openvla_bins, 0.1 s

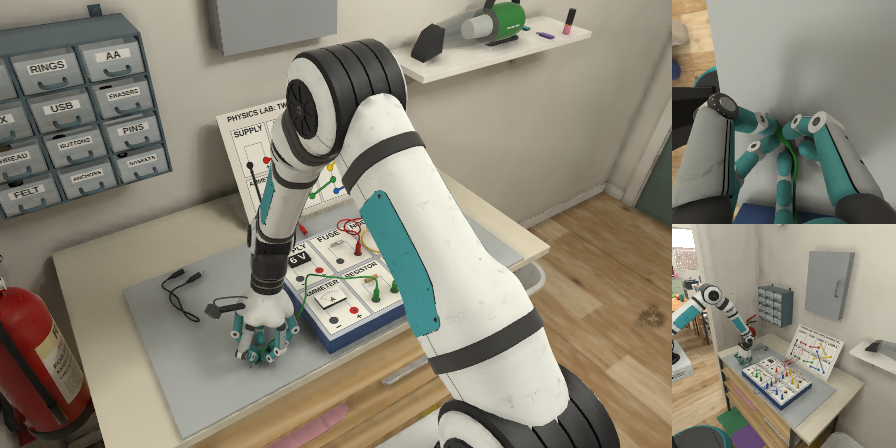R -145 249 951, -13 91 40, 41 -32 86, 36, tips 0 -26 133, 11 -4 139, 15 21 132, -15 21 132, -12 -4 139. Base. Camera 811, 1 -77 -63

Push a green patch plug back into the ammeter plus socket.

128 127 127 128 128 128 57 128 128 128 128 128 128 128 128 128 128 128 128 128 128 128 128 128 128
